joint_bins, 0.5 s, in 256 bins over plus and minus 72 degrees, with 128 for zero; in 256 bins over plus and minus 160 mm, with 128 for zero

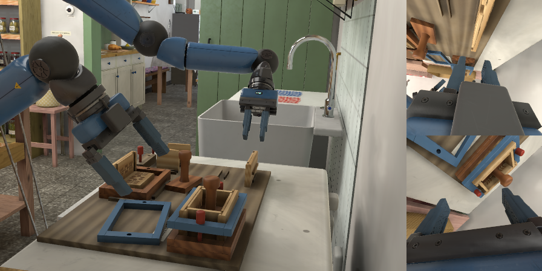R joints 14 4 117 20 -87 20, 553 -256 158, 59 21 -78, 33 82 46, 94. L joints 11 49 38 40 -95 80, 683 185 131, 0 -65 -76, 100 0 0, 31. Torso joints 749. Base. Camera 825 -974 397, -22 95 -23, 97 24 4

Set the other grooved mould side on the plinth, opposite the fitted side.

128 128 128 128 127 128 255 128 128 129 128 127 129 85 104 128 128 128
